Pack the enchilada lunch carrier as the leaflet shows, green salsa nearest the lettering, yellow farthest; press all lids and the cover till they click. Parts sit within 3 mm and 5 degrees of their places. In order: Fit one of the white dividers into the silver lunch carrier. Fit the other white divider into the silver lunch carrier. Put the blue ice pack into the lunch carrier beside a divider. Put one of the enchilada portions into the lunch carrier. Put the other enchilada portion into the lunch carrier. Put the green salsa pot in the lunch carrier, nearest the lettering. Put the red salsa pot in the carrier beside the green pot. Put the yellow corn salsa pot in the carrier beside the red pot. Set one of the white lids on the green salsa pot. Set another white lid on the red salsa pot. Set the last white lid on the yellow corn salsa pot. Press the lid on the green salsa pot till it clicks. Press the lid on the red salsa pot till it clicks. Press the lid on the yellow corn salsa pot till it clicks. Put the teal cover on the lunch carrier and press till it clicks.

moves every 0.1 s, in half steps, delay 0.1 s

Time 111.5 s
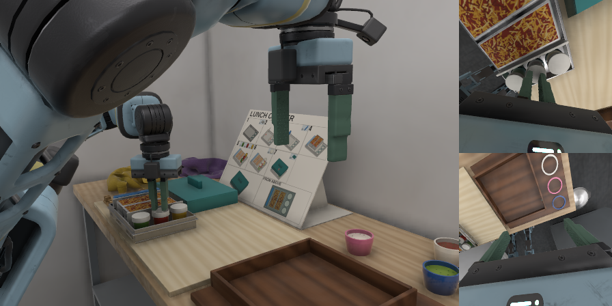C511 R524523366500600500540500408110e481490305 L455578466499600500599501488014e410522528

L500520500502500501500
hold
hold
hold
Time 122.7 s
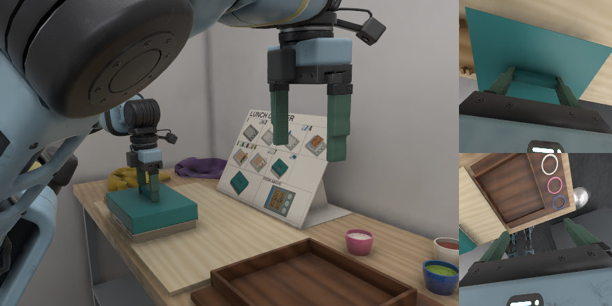C511 R523523366500600500540500408110e481490305 L445576482499600500554501416080e390527535

hold
L498514499500500500519
L500502500
hold
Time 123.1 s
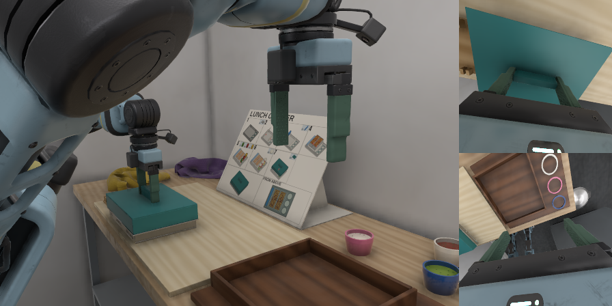C511 R523524366500600500540500408110e481490305 L445576482499600500554501416080e390527535

L501496498
L500476497
L500454500
L496432499
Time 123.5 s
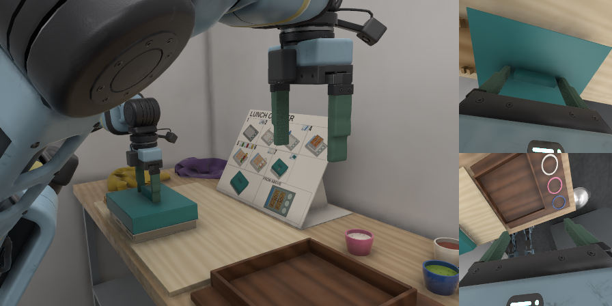C511 R523523366500600500540500408110e481490305 L445574482499600500554501416099e390526535

L491418496
L478418489
L466426485e486464492
L468444486
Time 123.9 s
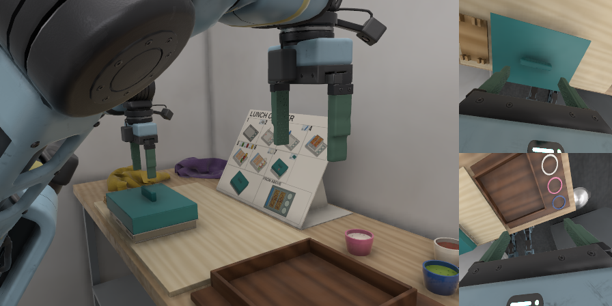C511 R523523366500600500540500408110e481490305 L442557481500600501554501416099e389520534

L476464489
L488482493
hold
hold
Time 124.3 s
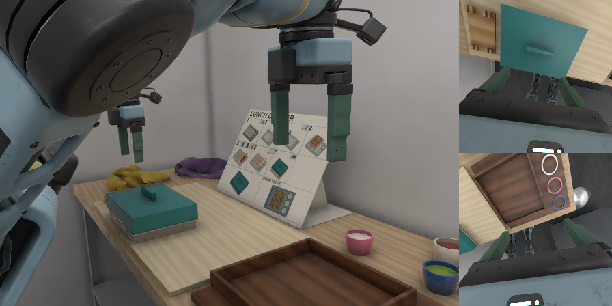C511 R523523366500600500540500408110e481490305 L437548479500600501553501415099e387516533

hold
hold
hold
hold
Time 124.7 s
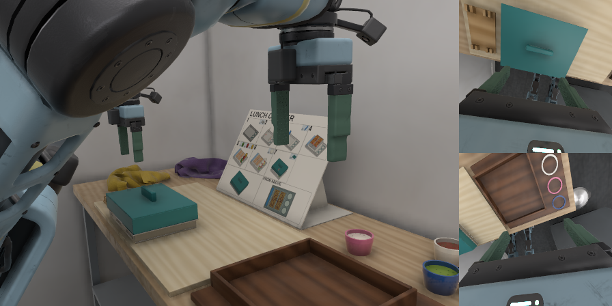C511 R523523366500600500540500408110e481490305 L437548479500600501554501416099e387516533

hold
hold
hold
hold
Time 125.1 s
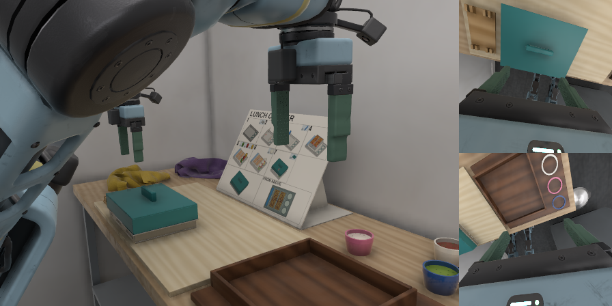C511 R523523366500600500540500408110e481490305 L437548479499600501554501416099e387516533

done
